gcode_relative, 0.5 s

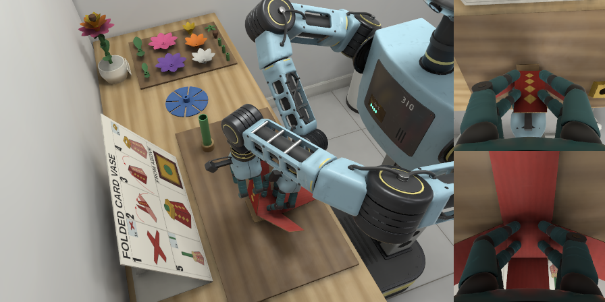R 403 -11 38, 38 0 -93, 4 100 1, 27, tips 18 -22 131, 19 21 131, -19 22 131, -19 -22 131. L 478 -17 148, 0 0 -100, -4 -100 0, 28, tips 19 22 131, 19 -22 131, -19 -22 131, -19 22 131. Base. Camera 622 430 882, -14 -60 -78, -95 31 -7

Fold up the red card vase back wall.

T1 G91 G1 X0.0 Y0.0 Z0.0 A0.0 B0.0 C0.0 S29.6
T1 M100 (index) 0.0 1.1 0.2
T2 G91 G1 X-21.4 Y0.5 Z10.9 A0.1 B3.4 C0.0 S27.8
